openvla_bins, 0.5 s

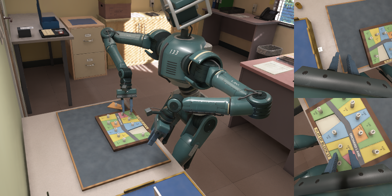R -112 69 1451, 5 99 10, -98 7 -20, 34. L 17 181 1091, -46 77 43, 2 -48 88, 24. Base. Camera 838, 4 -88 -48

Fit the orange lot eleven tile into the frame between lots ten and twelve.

82 87 199 133 96 111 78 128 128 128 128 128 128 55 128 128 128
